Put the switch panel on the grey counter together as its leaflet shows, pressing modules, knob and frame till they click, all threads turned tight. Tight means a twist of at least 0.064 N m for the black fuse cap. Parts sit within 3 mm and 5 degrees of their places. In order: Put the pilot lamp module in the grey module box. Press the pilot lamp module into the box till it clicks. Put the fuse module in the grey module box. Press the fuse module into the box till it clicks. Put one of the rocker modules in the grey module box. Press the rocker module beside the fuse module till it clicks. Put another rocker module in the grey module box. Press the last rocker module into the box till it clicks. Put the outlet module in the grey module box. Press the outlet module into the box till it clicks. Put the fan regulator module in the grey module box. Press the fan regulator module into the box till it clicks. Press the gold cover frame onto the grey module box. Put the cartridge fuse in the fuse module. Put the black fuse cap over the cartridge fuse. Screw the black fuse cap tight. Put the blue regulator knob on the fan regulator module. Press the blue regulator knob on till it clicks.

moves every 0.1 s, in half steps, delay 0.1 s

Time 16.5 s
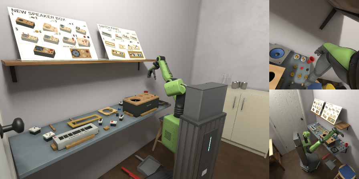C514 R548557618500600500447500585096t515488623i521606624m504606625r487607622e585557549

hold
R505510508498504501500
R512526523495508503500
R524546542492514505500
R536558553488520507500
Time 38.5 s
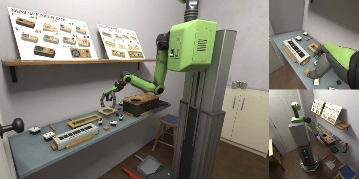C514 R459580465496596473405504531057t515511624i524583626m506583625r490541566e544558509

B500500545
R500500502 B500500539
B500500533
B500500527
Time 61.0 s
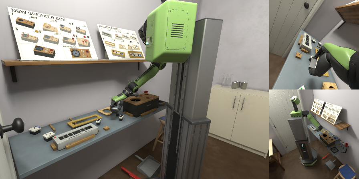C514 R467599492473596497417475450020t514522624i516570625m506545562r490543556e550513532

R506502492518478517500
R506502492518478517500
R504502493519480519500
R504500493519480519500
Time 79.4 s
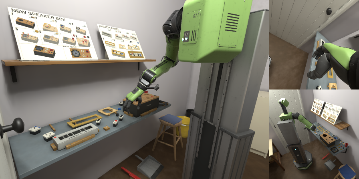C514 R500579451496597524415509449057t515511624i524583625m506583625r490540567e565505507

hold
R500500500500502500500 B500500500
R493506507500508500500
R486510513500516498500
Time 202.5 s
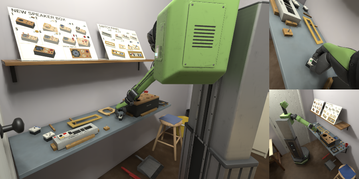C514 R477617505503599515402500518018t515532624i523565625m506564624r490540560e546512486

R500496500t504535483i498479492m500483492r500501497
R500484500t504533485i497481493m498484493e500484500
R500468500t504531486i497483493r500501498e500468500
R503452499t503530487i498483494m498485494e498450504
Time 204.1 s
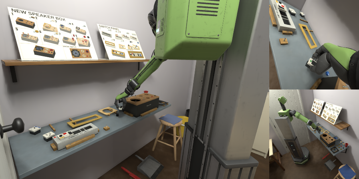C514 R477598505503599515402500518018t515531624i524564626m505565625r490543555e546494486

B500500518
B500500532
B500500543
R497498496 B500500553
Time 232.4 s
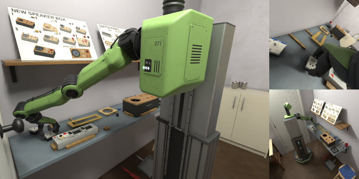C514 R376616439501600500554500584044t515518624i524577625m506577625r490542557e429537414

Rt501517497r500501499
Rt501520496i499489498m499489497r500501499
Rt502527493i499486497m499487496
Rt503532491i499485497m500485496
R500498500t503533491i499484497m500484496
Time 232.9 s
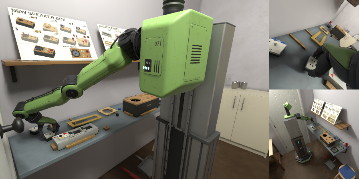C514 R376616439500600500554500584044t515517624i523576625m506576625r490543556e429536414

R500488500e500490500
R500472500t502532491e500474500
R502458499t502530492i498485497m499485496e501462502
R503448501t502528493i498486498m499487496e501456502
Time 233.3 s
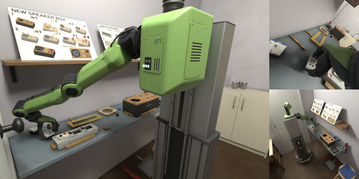C514 R376613439501600500554500584043t515517624i524576625m506576625r490543556e429534414

R503444501t502527494i499487498e501456502
R502450499t502526494e501456502
R502452499t502525494m500488496e500456500
R503454501i499488498m500488497e500456500
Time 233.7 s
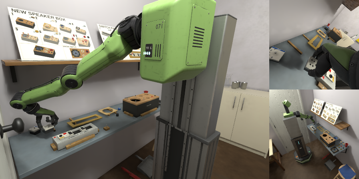C514 R376601438501600500554499584044t515517624i524576626m506576625r490543556e429522414

R503460501t502524495e499456498
R503474501e498462497
hold
hold
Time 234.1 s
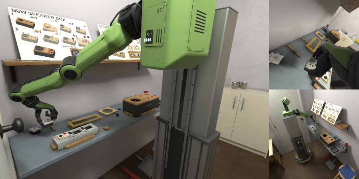C514 R376594439501600500554500584044t515517624i524576626m506576625r490543556e429515414

hold
hold
Rt502525494
R498498504501498502500
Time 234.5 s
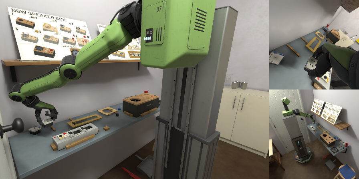C514 R376594439501600500554500584044t515517624i524576626m506576625r490543556e429514414

R492500517502492503500
R486502533503484508500t503527493i498487497m500487496
R479502548504476509500
R475502556505470511500
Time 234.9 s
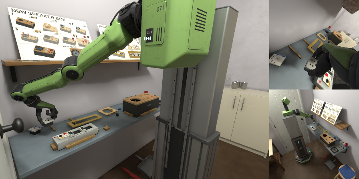C514 R374594442498600501549500587044t515517624i524576625m506576625r490543556e431516417

R475500556508468512500t502528493i499486497
R477496549508468512500m499486496
R480494542508468509500
R481492539508468509500t501527493
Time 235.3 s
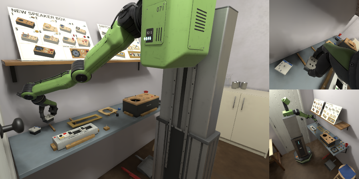C514 R368594455488599505525498597044t516517624i523576625m506576625r490543556e438521429

R483492536509466506500m500487496
R484490530509466506500
R486490526508468504500
R488490522509468503500
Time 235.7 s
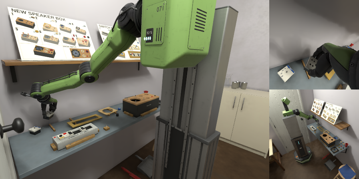C514 R364593462483598508503493600044t516517624i523576625m506576625r490543556e442522436

R488490518509466503500
R490490514508466502500
R492490513510468501500
R494492509510468501500
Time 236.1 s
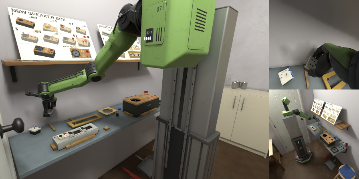C514 R361590467479597510475485596044t515517624i523576625m506576625r490543556e448522446

R496492505510466501500
R498492501509466499500
R499494498509468499500
R499494496509468499500
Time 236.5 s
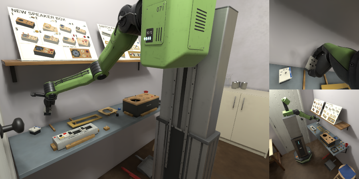C514 R361588468477597512452478585044t515517624i523576625m506576625r490543556e453520453

R503496493508468497500
R506496491508466497500
R507498488508466497500
R508500487508468494500
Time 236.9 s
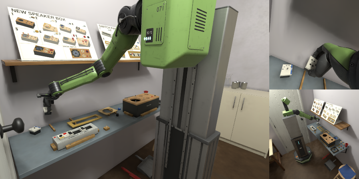C514 R361588466475596512435475571044t515517624i523576625m506576625r490543556e456518458

R512502485508468494500
R515502483507466496500
R518502483507466496500
R519504482508466494500
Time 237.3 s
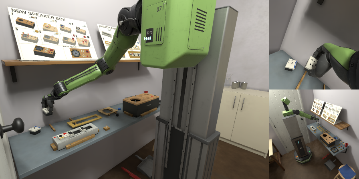C514 R363588463476596512418473551044t515517624i523576625m506576625r490543556e459514463

R521508481507468493500
R523508480506468494500
R527508479506466494500
R532508479506466494500
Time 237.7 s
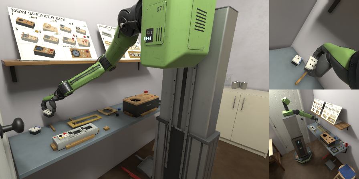C514 R368589459478597511406475525044t515517624i523576625m506576625r490543556e462509469

R534508479504468492500
R536510478504468492500
R538510477504466492500
R540510478504466492500
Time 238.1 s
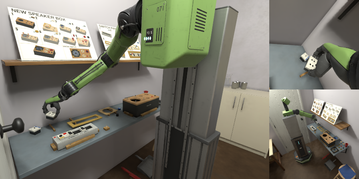C514 R375591454480598510402480499044t515517624i523576625m506576625r490543556e464504473

R543510478502466492500
R547508481502468492500
R550508481501468490500
R552508480501466490500
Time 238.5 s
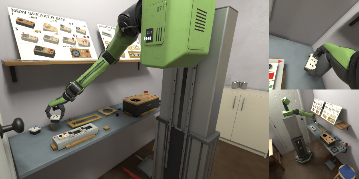C514 R385593449485599508404487475044t515517624i523576625m506576625r490543556e465499476

R553508482501466490500
R557508484501468490500
R559508484498468489500
R561506483498468489500
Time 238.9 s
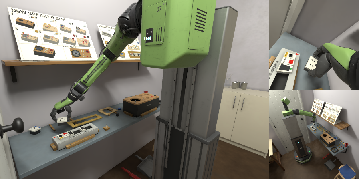C514 R395596446490599505411493454044t515517624i523576625m506576625r490543556e465495478

R563504487497468488500
R562502488497468488500
R552502492496474491500
R539500493496484493500
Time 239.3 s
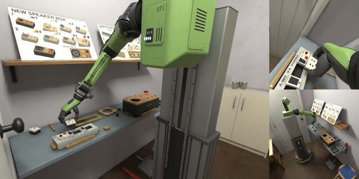C514 R409597443497600502425499434044t515517624i523576625m506576625r490543556e465490479

R519498497498492497500
hold
hold
R506506498
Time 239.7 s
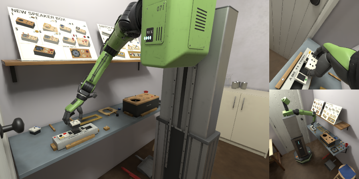C514 R414597442500600500430500428044t515517624i523576625m506576625r490543556e465489480

R514510496501500502500t501526494i499487498
R511508495
hold
R500500500
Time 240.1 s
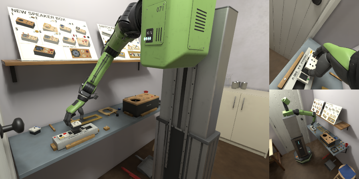C514 R416599441499600500430500428044t515517624i524576625m506576625r490543556e467490480

hold
hold
hold
R500504500
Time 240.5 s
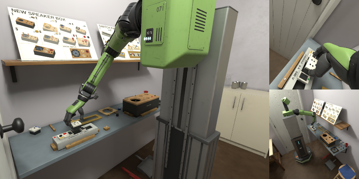C514 R416599441499600500430499428044t515517624i524576625m506576625r490543556e467491480

R500516500e503518501
R500528500t501525494i499488498m500488496e503528501
R499528498e502530499
R499516498e500518500
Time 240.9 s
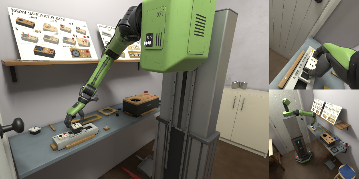C514 R416603441499600500430499428044t515517624i524576625m506576625r490543556e467494480

Rt501526494i499487498m499487497
hold
hold
hold
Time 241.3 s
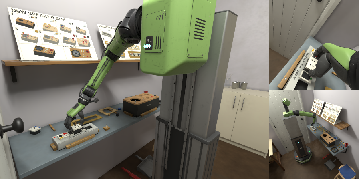C514 R416604441499600500430499428044t514517624i524576626m506576625r490543556e467496480

R500502500
Rt503525494m500487496
R500500500501500502500
hold
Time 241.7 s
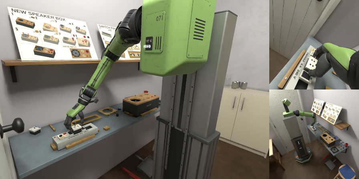C514 R416604441499600500430499428044t515517624i524576626m506576625r490543556e467496480

hold
hold
R500502500
R500508500e500508500
R500514500e500514500
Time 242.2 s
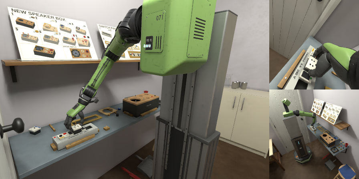C514 R416604441498600501430499428044t515517624i524576626m506576625r490543556e467497480

R500516500e500516500
hold
hold
R501504502t502528494i499488498
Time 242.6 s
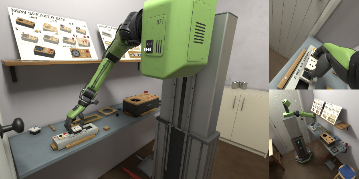C514 R416606441498600500430499428044t515516624i524575625m506575625r490543556e467499480

hold
hold
R501500502501500497500
R500496500502498496500
R502496499
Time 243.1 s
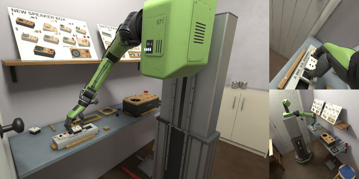C514 R416606441499600500430499428044t515516624i524575625m506575625r490543556e466498480

hold
R503500501
R503502501
R502504499498502501500
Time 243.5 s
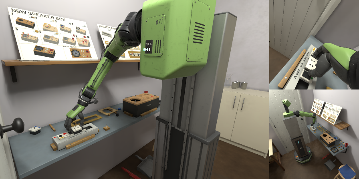C514 R416606441500600501431500428044t515517624i524575625m506575625r490543556e466497480

R502506499499502503500t502526494
hold
Rt502528493
hold
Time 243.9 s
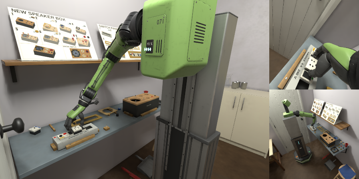C514 R416606441498600500430499428044t515516624i524575625m506575625r490543556e467499480

R501504502
Rt502522496i499491499m500491498
Rt501508499i500497499m500497499
Rt500499500i500501500m500501500
Rt500498500i500502500m500502500
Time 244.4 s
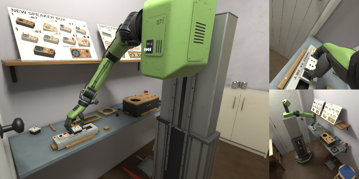C514 R416606441498600500430499428045t515515624i524575625m506575625r490543556e467499480

Rt500497500i500504500m500503500
R502504503t500496500i500506501m500504500
R502504503500500500500i500507501m500504500r500498504
Rt501497500i500508501r500499505
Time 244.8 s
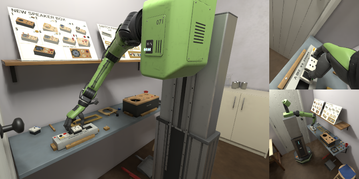C514 R416606441498600500430499428050t514513624i523576625m506579625r490543556e467499480

Ri501509501r500499505
Ri501510501r500499506
R499500503502500499500i501511501r500499505
R496486501502498492500t501498501i501512501
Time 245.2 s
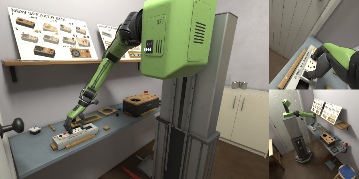C514 R416606441498600500430499428052t515512624i523577625m506581625r490541563e467499480

R491474494502494484500t501500500i501511500r500500502
R493480493501496487500t500501500i500499500
Ri499494500
Rt500501500
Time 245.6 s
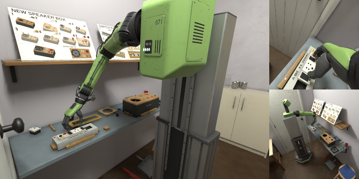C514 R415603440506600501432505427057t515511624i524585626m506581625r490541566e459492479

hold
R500500500i500499500
Rt515506501i501510499m500505501r500499501
Rt542529494i502528494m500523502r500500518
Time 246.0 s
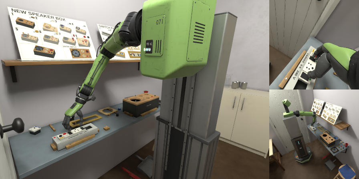C514 R415603440506600501432505427055t519513625i524585626m507582625r490540567e459492479

Rt552552477i503546483m499547495r497523546
Rt535567460i502546475m498553485r493574546
Rt500564456i501526483m498539481r493599510
Rt484541472i500510492m499519487r496575483
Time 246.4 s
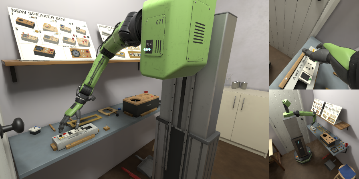C514 R415603440506600501432505427039t573585586i527637603m505641613r483610619e459492479

Rt491515489i500505495m499509492r500526487
Rt501498502i496494506m499498502r500503498
Rt498485510i491464523m499457519r501477514
Rt486473513i491431527m500411503r504428510
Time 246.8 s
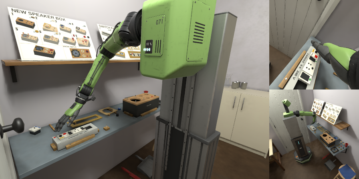C514 R415603440506600501432505427027t563598578i524635605m504644611r483637605e459492479

Rt473462507i495426515m502409464r507408473
Rt466461495i500444500m503447453r506436452
Rt476473492i501472496m502486471r503477459
Rt486485494i501491498m501497492
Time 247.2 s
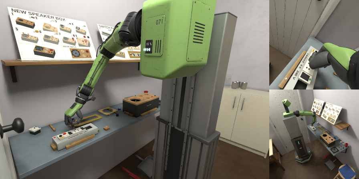C514 R415603440506600501432505427000t528550586i517552626m506544580r490541574e459492479

Rt495496496i501496499m500499494r500499493
R500502500501500502500t498498499m500500495
R503514505500502507500t499498499
R504524507497506514500
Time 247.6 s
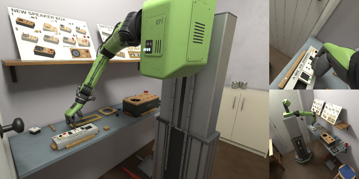C514 R415604441504600501432503427000t522544582i517548625m506543574r490540567e461494479

R504522507499506513500t499500498
R504514502500502507500
R506510501499500503500
R507510503
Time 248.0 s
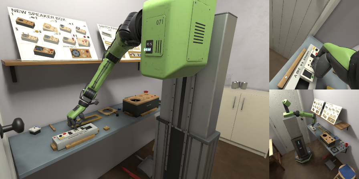C514 R416607441497600500430498429000t521544580i518547624m506544574r490540567e468500480

R508508504500502500500
Ri499502501
hold
hold
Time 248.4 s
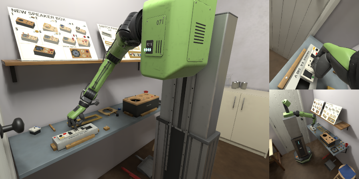C514 R416608441497600499430497429000t521544580i517546624m506544574r490540567e469501480

R499486503498494489500i499503501
R495466503494490480500
R489456498492486477500i500501500
R488458493493488478500
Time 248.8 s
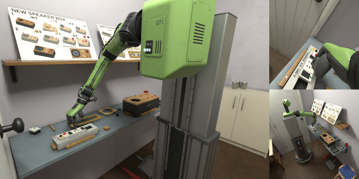C514 R415602442509600495434502425000t521544580i517548625m506544574r490540567e459492479

R494472494496492486500
R499490498498498494500i500499500
R501498502i500498500
Ri500499500
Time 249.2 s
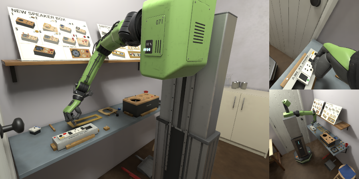C514 R414599441515599494437505422000t521544580i517548625m506544574r490540567e454488477

Ri500501500
Rt500500508i499510503
Rt498492529i498528504
Rt495468542i497546502
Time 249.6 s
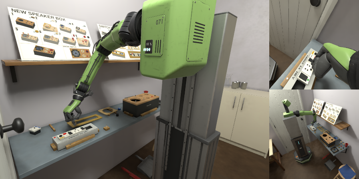C514 R414599441515599494437505422000t521544586i517552626m506544574r490540567e454488477

Rt495449532i499547497
Rt497456513i500533495
Rt498474500
Rt499490498
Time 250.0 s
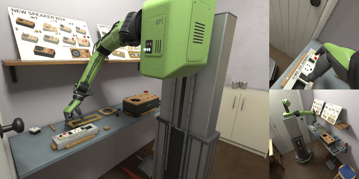C514 R414599441515599494437505422064t516495625i515603625m506544574r490540567e454488477

hold
B500500502
Rt500499500 B500500512
B500500529
R498498497 B500500545
